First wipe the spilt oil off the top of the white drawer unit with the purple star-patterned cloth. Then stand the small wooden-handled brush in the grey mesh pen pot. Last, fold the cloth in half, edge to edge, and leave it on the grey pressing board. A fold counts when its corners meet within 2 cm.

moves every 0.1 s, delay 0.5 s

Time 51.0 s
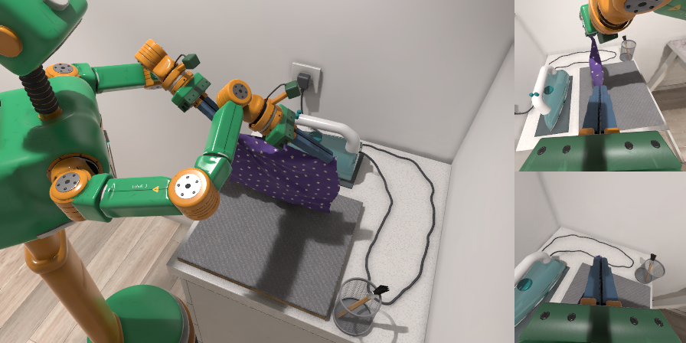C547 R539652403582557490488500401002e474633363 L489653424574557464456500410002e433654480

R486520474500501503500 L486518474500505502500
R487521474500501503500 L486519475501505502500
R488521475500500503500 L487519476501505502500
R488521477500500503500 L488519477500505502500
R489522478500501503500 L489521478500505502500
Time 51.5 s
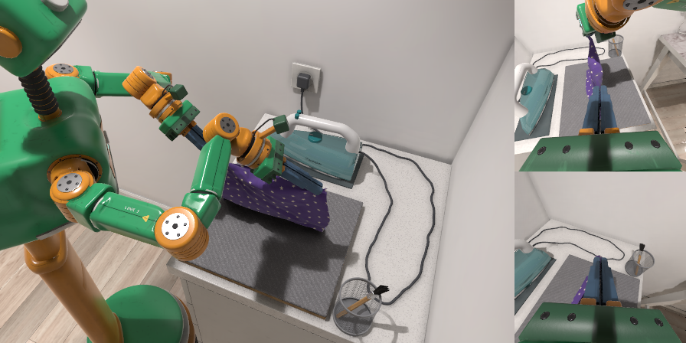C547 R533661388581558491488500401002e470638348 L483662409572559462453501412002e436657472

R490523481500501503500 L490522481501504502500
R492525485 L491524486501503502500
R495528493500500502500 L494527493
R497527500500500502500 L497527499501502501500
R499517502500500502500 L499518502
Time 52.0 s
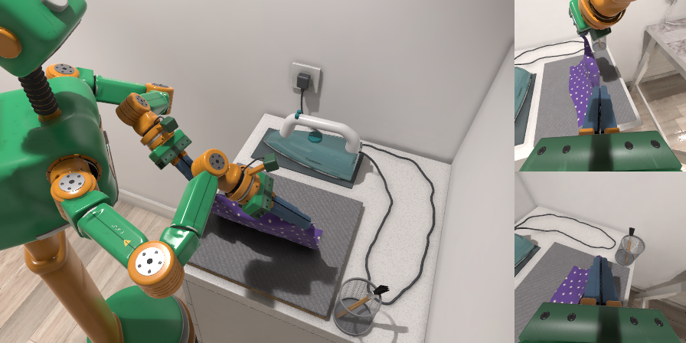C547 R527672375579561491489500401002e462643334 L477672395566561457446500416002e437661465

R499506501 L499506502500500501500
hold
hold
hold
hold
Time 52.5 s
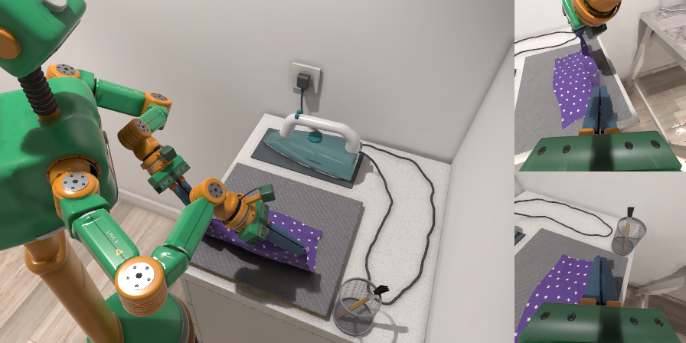C547 R525686370577564491488500401002e457646329 L475686390563564456443501418002e435668462

R499499502
L498499502
R498499502
R498499501
hold
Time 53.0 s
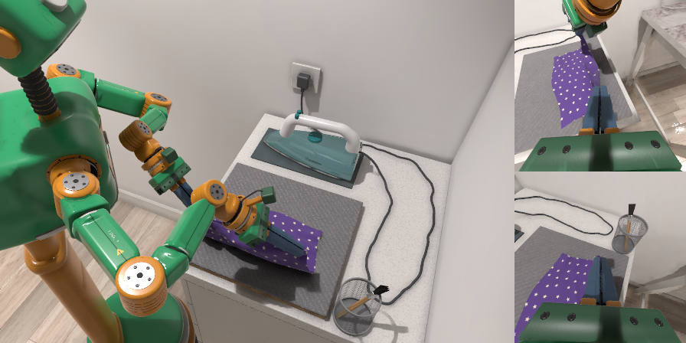C547 R525686369576564491488500401002e457646329 L475687390563564456443500418002e434668463

hold
hold
R504506512500501501500e512499511 L503507511501498501500
R509513523500503501500e522503523 L507514522501495502500
R511516528500503501500e523508528 L509517528501494503500
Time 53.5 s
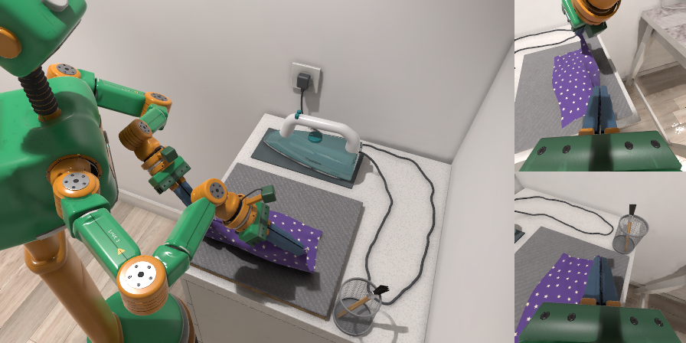C547 R525686370576564491488500401002e457646329 L475686390563564456443500418002e434668463

R510517529500503501500 L508517527502494503500
R510516527501503501500 L508517526502494502500
R510515526501503501500 L507517525502494502500
R509515526501502501500 L507516524502494502500
R508515525501502501500 L507515523502495502500
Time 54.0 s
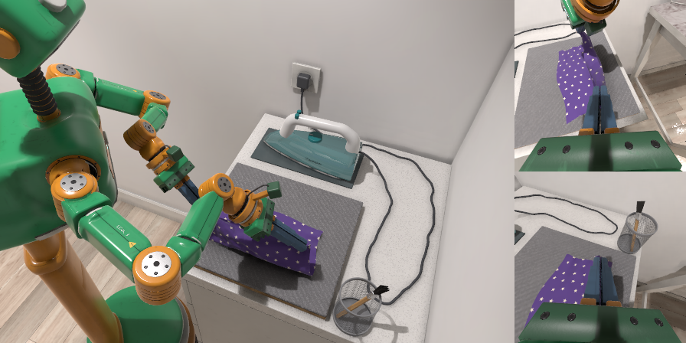C547 R528690376575565489485500401002e462646334 L477690396563566460447500415002e433669466

R506514518 L505515517501497502500
R504512512 L502513511500498501504
R502510508 L501511507
R500508506500500500507 L500509506501500500507
R500505505 L500505505
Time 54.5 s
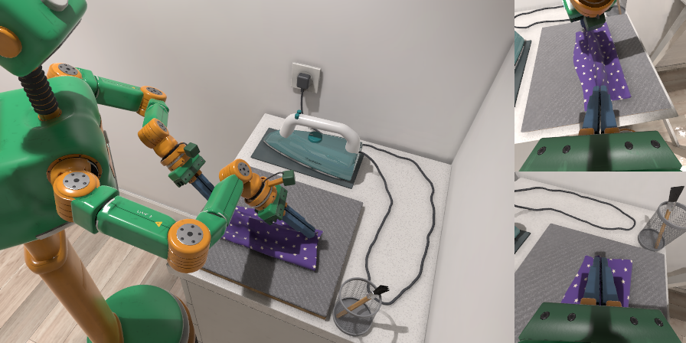C547 R534699390572568485480500402002e471652350 L482699410564570468456500410002e428672474

R500501505500499500506 L500501505500500500506
R500499504 L501500505
R501499506 L501499506
R503499511 L503499510
R504498515 L504498515
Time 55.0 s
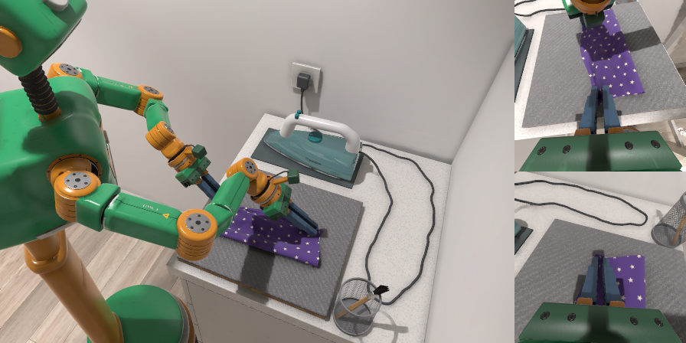C547 R536705396571568484479500402007e473655358 L484706415564571470458500409009e425674478

R504494516 L504495516
R503488513500500499513 L503490513500500500513
R498480507 L499482508
R492473500501500500540 L493474502501500500540
R481468493501500500540 L482468497501500499540
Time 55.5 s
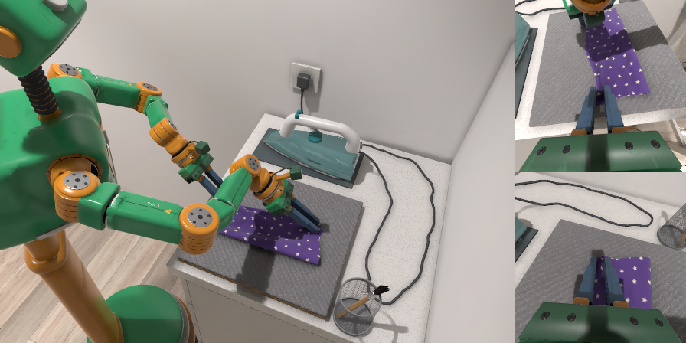C547 R538705400571568485480500402014e473655362 L486706419564571470458500409015e424673480

R473468489500500500540 L475467494500500499532
R480479491499500500540 L482479495
R493492496499501500540 L493493498
R499500500499501500526
hold
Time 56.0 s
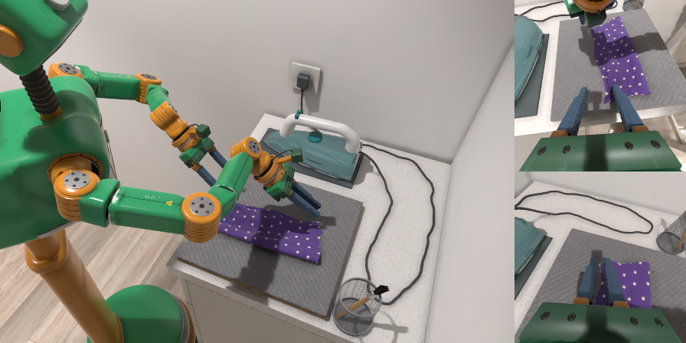C547 R537696404571568485480500402014e474652365 L485696424564571470458500409060e424668485

hold
hold
hold
hold
L499500500
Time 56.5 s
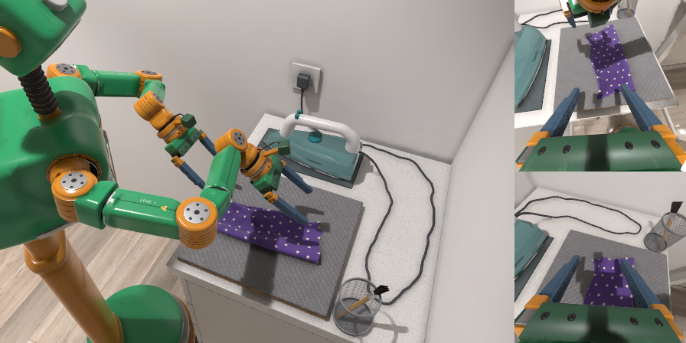C547 R531689401572568485479500402080e474649360 L479689422564570470458500409080e426665485

L499500499
hold
hold
hold
R505510501500501500472
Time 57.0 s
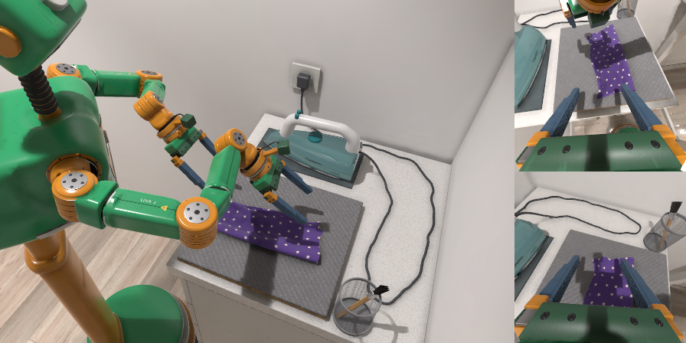C547 R531688401572568485479500402080e474649360 L479689422564570470457500409080e426665485

R511521501500501500460
R512525501500501500460
R511524501501501500463
R507521501
R502518500
R499515500
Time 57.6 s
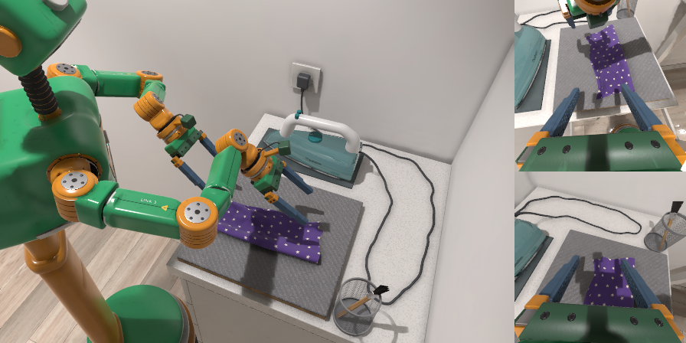C547 R532690401572568484479500402078e474649361 L479689421564570470457500409080e426665484

R499513500
R499508500
hold
hold
hold
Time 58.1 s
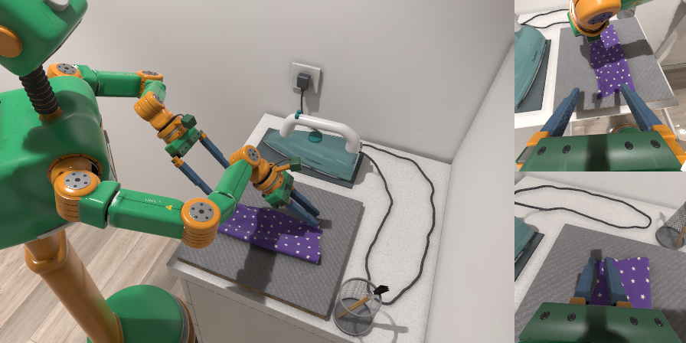C547 R537703401571568483477500403019e474655364 L479689422564570470458500409080e426665484

R499502501500500501490
R498502502500500501490
R498502503500500500495
R498502503500500500495
R498502502
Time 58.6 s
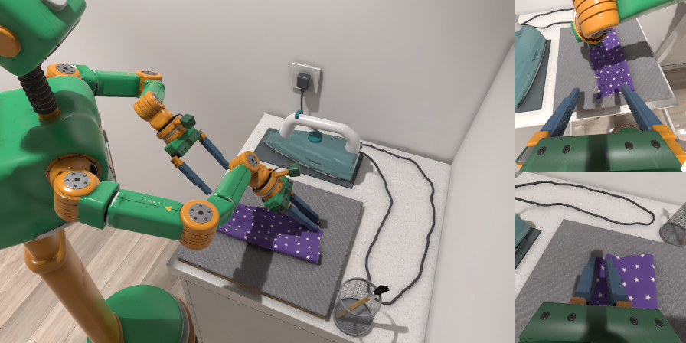C547 R537706401572568484477500403019e473657365 L479689422564570470457500409080e426665484

R498502502
R498502503
R498501503
R498496502
R498491502
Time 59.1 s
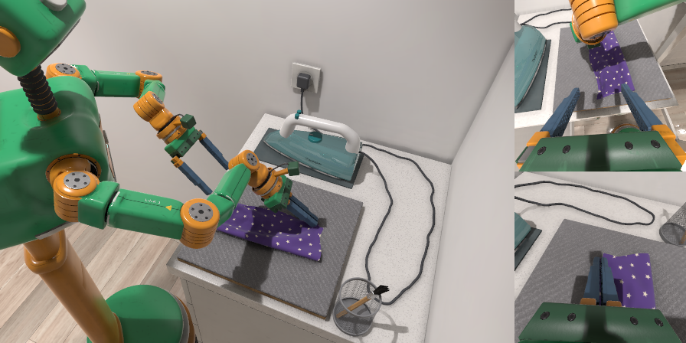C547 R537706402572567483477500403002e473657365 L479689422564570470458500409080e426666484

R498491501
hold
hold
hold
hold
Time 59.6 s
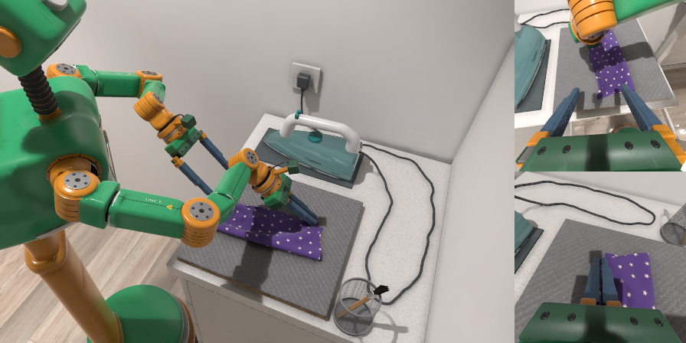C547 R537705403571568483477500403002e473656366 L479689422564571470458500409080e426666484

R499500500
R499500499
R499500499
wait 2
R499500492
R500501483e499496485
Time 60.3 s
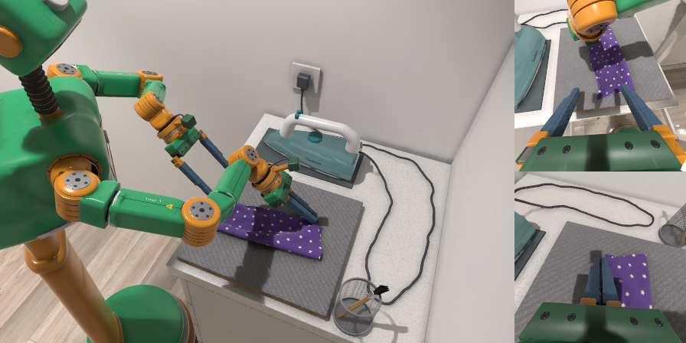C547 R536703403571568483477500403002e474655366 L479689422564570470457500409080e426665484

R500501479
R500501480500500500504
R500503487
R499504494500500500507
R499503499
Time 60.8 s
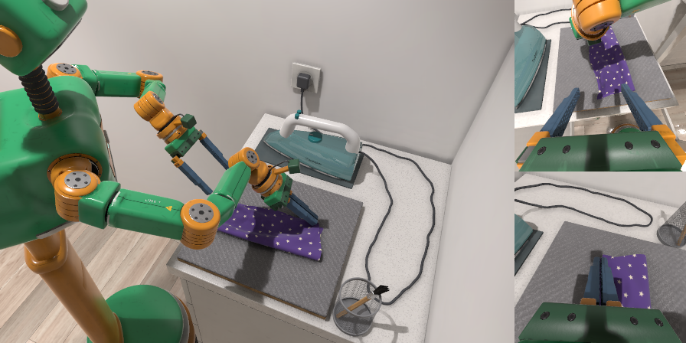C547 R537704400571568483477500403002e473655364 L479689422564570470457500409080e426665484

R500501502500500500506
R500499504
R501498506
R503496510
R504492513500500500505
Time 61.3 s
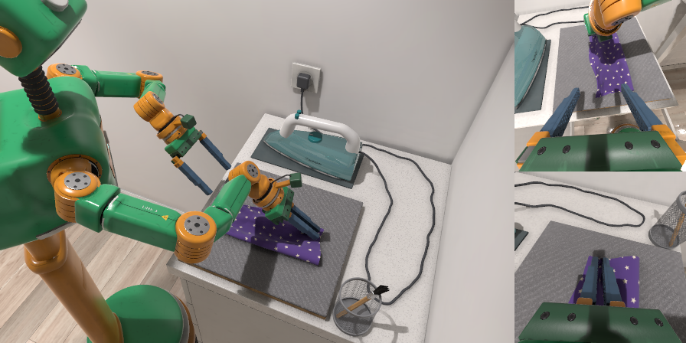C547 R537705393572568484478500402008e472655357 L479689421564570470457500410080e426666484

R501483510
R496474505500500500540
R484466501500500500540
R474464498499500499540
R480476498
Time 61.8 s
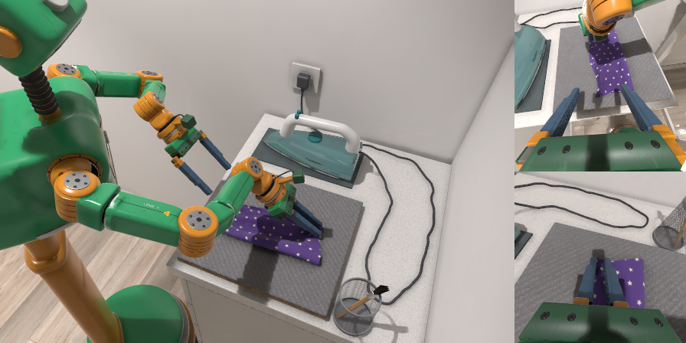C547 R539704396571568484478500403019e473655360 L479689421564570470458500409080e426666484

R492491499
hold
hold
hold
hold
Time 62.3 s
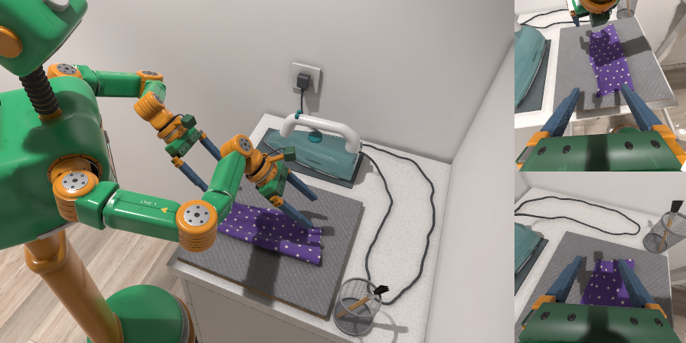C547 R532689398572568484478500402079e474649359 L479689421564570470457500410080e426666484

hold
hold
hold
hold
R498499501
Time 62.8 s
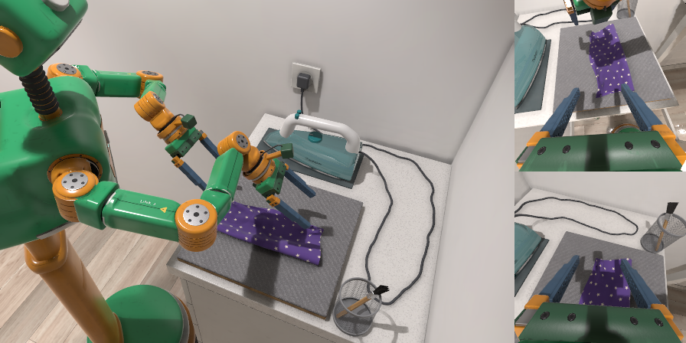C547 R532688398572568484478500403080e474648358 L479689422564570470458500409080e426666484

R498499501
hold
hold
hold
hold
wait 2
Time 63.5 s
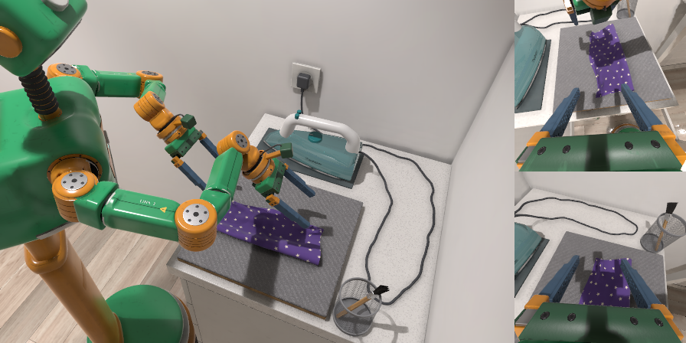C547 R532688398572568483478500403080e474648359 L479689422564570470457500409080e426666484

hold
hold
hold
hold
hold
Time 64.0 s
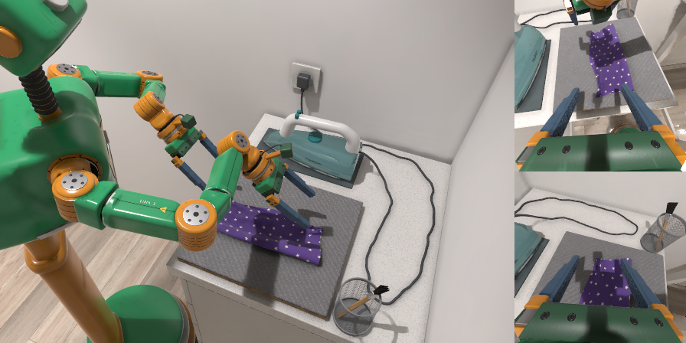C547 R532688398572568484478500403080e474648359 L479689422564570470457500409080e426666484

done
